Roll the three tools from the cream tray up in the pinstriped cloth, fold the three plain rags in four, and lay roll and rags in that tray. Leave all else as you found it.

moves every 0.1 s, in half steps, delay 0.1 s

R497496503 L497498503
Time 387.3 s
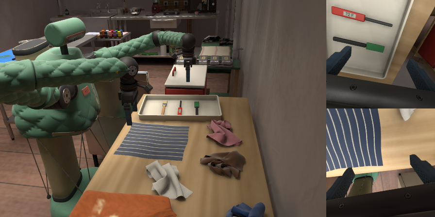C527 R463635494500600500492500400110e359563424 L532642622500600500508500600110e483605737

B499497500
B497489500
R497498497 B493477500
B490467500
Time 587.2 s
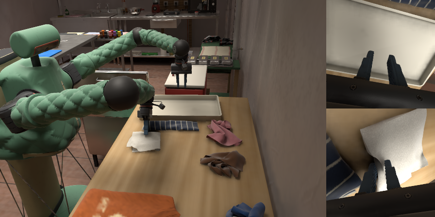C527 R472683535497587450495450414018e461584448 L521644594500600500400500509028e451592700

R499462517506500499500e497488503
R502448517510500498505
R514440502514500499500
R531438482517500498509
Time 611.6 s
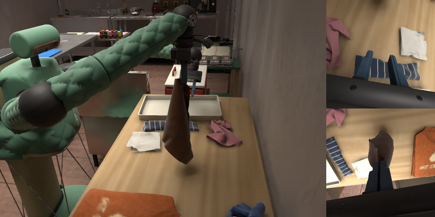C527 R517589474500600500491500400002e420571400 L527638548481570431402488514031e465616689

L508486434465500510500
L507484438467500509500
L506486445468500507500
L504486451472500505500
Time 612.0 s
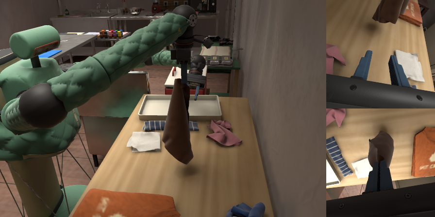C527 R517589474500600500491500400002e420571400 L529636536477553418403485517034e469625684

L503490466481498505500
L501492480487498503500
L499494492493500502500
hold
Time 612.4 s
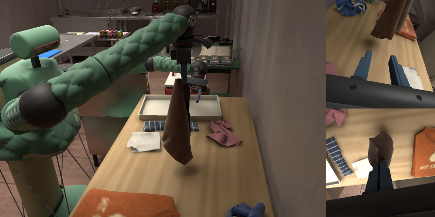C527 R517589474500600500491500400002e420571400 L530634528476538411403484519034e471633679

hold
hold
hold
hold
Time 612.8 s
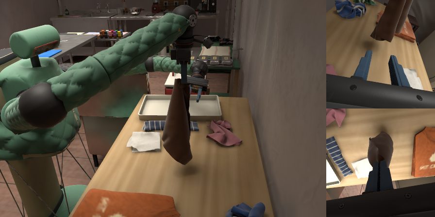C527 R517590474500600500491500400002e420571400 L530634528476538411403484519034e471633679

hold
R499498502 L499498502500500500500
hold
hold
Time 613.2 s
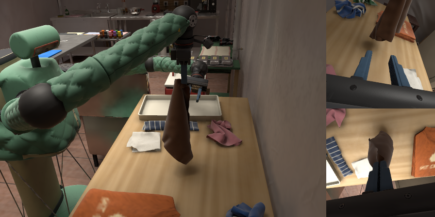C527 R517590474500600500491500400002e420571400 L530633528476538411403484519034e471633679

hold
hold
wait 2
Le506492490
Re514502509 Le504470495
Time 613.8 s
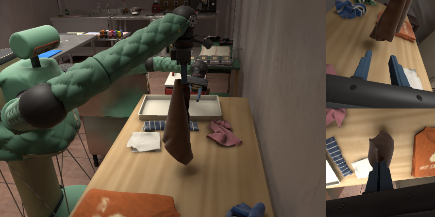C527 R517590474500600500491500400002e420571400 L530634528476538411403484519034e471632679

Re512502507 Le501450498
Le502444494
Le502446491
Le501452493
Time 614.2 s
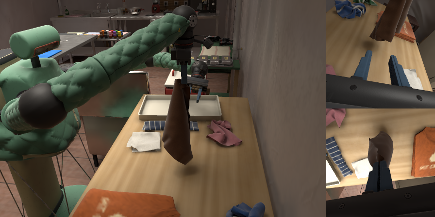C527 R517590473500600500491500400002e420572400 L530634527476538411403484519034e470620680

Le502448488
Le503446484
Le503450481
Le501454483
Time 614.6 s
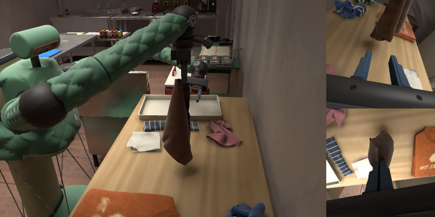C527 R517590474500600500491500400002e420571400 L530634528476538411403484519034e469606680

Le501454480
Le502452476
Le502462478
hold
